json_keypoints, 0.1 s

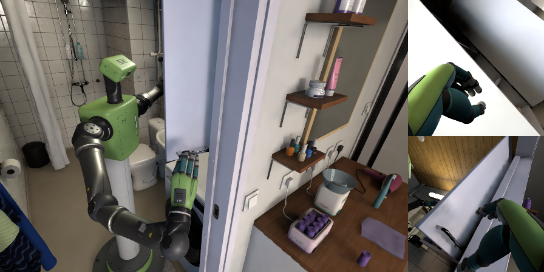R 538 -383 1279, -4 99 -12, -12 11 99, 96, tips 15 -12 123, 21 102 125, 4 106 125, -12 107 121, -28 104 102. L 360 274 1504, 70 -50 -51, -31 43 -85, 17, tips 16 -31 123, 21 -63 125, 4 -65 125, -12 -67 122, -28 -68 109. Camera 694 -925 1695, -17 87 -46, 97 22 6
{"right": {"points": [543.5, -501.9, 1293.4, 545.1, -389.4, 1222.0, 531.7, -376.3, 1336.4], "thumb": [15.0, -12.4, 122.7], "index": [20.5, 101.6, 125.5], "middle": [4.3, 106.1, 124.9], "ring": [-12.4, 107.0, 121.5], "little": [-28.5, 104.4, 102.2]}, "left": {"points": [276.2, 333.7, 1564.8, 354.5, 281.6, 1487.9, 366.2, 265.7, 1519.6], "thumb": [15.8, -31.2, 123.3], "index": [20.9, -62.6, 124.9], "middle": [4.1, -64.6, 124.7], "ring": [-12.4, -66.6, 121.7], "little": [-27.7, -68.3, 109.2]}}

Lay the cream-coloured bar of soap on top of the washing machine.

{"right": {"points": [544.1, -501.4, 1293.1, 545.4, -389.0, 1221.5, 532.1, -375.8, 1336.0], "thumb": [15.1, -13.1, 122.4], "index": [20.7, 105.8, 123.8], "middle": [4.3, 106.3, 124.8], "ring": [-12.4, 107.1, 121.4], "little": [-28.5, 104.7, 102.3]}, "left": {"points": [283.3, 346.0, 1531.4, 368.0, 285.2, 1468.7, 374.8, 270.1, 1505.5], "thumb": [14.8, -28.2, 124.3], "index": [20.9, -65.6, 124.9], "middle": [4.1, -64.9, 125.2], "ring": [-12.5, -66.5, 121.7], "little": [-27.6, -68.1, 109.2]}}
